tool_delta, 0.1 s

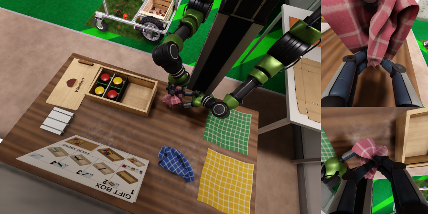R 113 613 361, 0 100 0, -94 0 34, 0, tips 0 -7 146, 12 5 147, -12 6 148. L 141 710 368, -90 42 12, 14 0 99, 0, tips 0 6 146, 12 -6 147, -12 -5 147. Base. Camera 813, 6 91 41, 100 -7 0

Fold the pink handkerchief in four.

R500500501t500517492i500487494m500485493 L498500492499498500500t500486493i500511495m500510495 B500500500
